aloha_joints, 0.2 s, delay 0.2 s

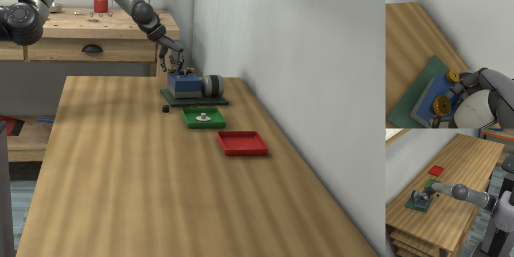R joints 135 17 -81 115 94 -29 -63, 186 -597 88, 0 1 -100, 9 -100 -1, 18, tips 13 18 104, 13 61 105, 5 36 62, -8 34 55. Torso joints 713. Base. Camera -1640 -605 549, 94 -4 -34, -2 -100 4
[2.362, 0.296, -1.422, 2.003, 1.639, -0.514, -1.094, 0.22, 0.013, 0.018, 0.104, 0.013, 0.061, 0.105, 0.005, 0.036, 0.062, -0.008, 0.034, 0.055, 0.713, 0.000, 0.000, 0.000]

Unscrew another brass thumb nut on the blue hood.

[1.870, 0.187, -1.516, 1.848, 1.149, -0.763, 0.282, 0.22, 0.013, 0.018, 0.104, 0.013, 0.060, 0.105, 0.005, 0.036, 0.062, -0.009, 0.034, 0.054, 0.713, 0.000, 0.000, 0.000]
